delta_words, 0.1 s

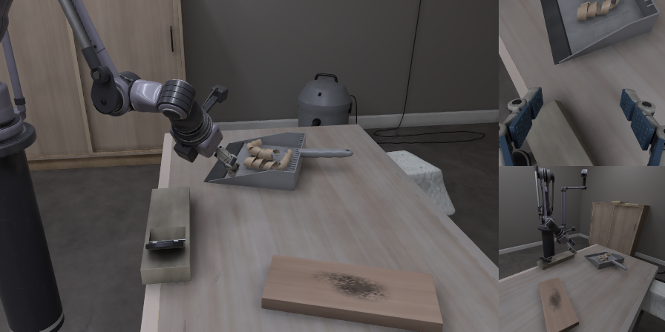R -76 384 824, 15 74 65, 86 23 -46, 88. Camera 1218, 0 43 90, 100 0 0

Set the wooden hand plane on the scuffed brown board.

R left 17 near 44 tipnear 3 ccw 9 tipright 3 open 4
